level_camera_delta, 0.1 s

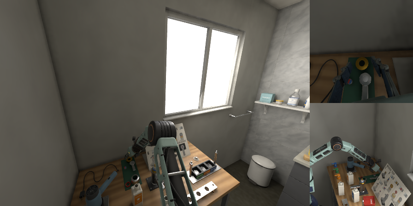R -209 656 733, -40 78 49, 79 1 62, 67. Base. Camera 728, 0 26 97, 100 0 0

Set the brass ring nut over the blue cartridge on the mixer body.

R497506502 B500500500
